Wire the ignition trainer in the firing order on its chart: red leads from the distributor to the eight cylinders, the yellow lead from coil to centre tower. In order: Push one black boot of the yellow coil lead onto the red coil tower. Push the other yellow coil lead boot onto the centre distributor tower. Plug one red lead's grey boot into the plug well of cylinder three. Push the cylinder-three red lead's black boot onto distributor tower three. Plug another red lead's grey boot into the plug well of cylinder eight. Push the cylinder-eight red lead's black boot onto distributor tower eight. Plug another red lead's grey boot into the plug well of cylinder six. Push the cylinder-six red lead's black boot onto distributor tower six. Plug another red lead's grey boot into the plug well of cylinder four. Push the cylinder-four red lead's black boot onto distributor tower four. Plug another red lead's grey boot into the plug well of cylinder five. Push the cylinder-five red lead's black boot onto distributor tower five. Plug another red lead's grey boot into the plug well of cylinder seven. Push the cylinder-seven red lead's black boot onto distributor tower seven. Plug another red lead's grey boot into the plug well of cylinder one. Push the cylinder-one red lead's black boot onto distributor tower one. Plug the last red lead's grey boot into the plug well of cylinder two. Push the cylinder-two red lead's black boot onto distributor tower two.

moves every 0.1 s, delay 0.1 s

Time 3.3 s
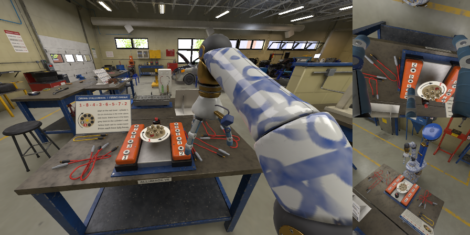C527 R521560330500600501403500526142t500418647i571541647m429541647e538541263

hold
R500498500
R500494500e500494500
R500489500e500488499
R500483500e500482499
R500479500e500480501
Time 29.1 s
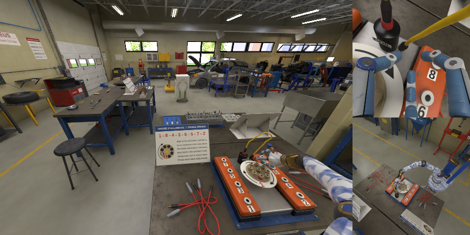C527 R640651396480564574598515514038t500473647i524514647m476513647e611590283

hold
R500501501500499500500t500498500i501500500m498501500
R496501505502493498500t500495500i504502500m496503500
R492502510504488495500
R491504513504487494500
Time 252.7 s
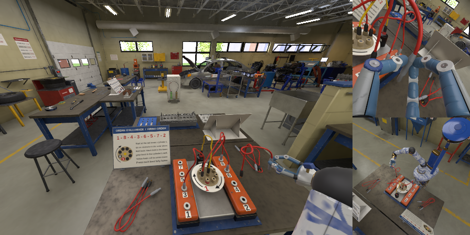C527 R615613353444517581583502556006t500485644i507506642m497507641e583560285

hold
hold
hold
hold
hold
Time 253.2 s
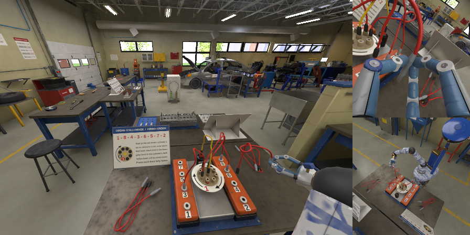C527 R615613353444517581583502556006t500485645i507506642m497507641e583560285

hold
hold
hold
hold
Rt500521488i480487484
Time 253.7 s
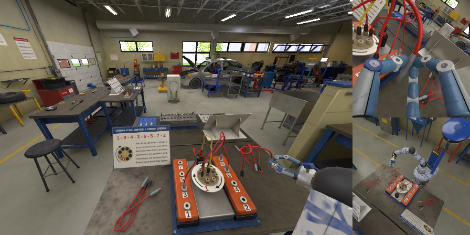C527 R615613353444517581583502556006t500485644i507506642m497507641e583560285

hold
hold
hold
Ri480486484
hold
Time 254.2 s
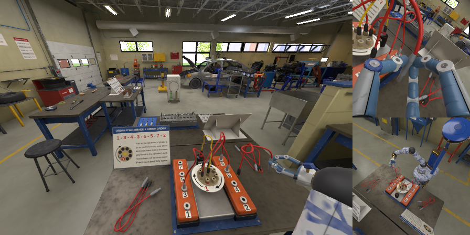C527 R615613353444517581583502556006t500485645i507507642m497507641e583560285

hold
hold
hold
hold
hold
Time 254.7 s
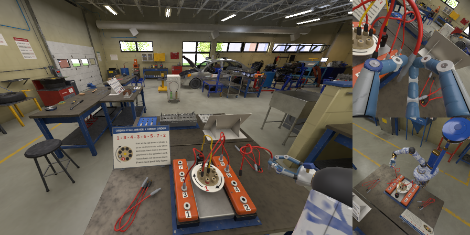C527 R615613353444517581583502556006t500485645i507506642m497507641e583560285

hold
hold
hold
hold
hold
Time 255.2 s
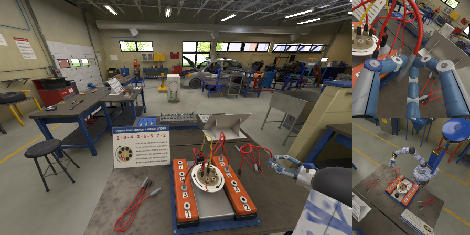C527 R615613353444517581583502556006t500485645i507506642m497507641e583560285

hold
R494501496500495500500
R487502492500490500500
R483504491500487500500e507503497
R481506491500486500500e510504494
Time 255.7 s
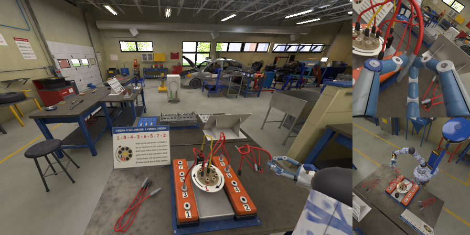C527 R610614350435517574576502565006t500485645i507506642m497507641e584561285

R480509491500485500500e511505496
R478512492500484500500e511507499
R478514492500483501500e511508500
R478514492500483501500e511509500
R479515493500484500500e510508500
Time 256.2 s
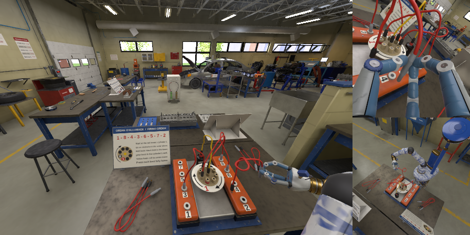C527 R599619346419517556557502582006t500485645i508506642m497507641e589563283

R479516494500486500500e509508501
R481518496500489500500e509508501
R483520497499491500500e509509500
R484522499499493500500e509509500
R485522499500493500500
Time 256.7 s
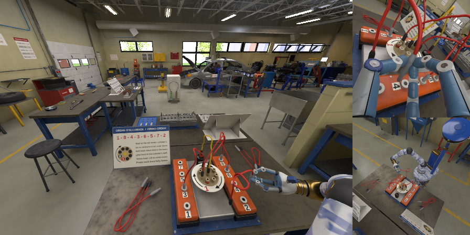C527 R588630343408517536537503593006t500485645i508506642m497507641e595568284

R489523500500495499500
R492524502500497499500
R495522506500498500500
R497519511
R498512519
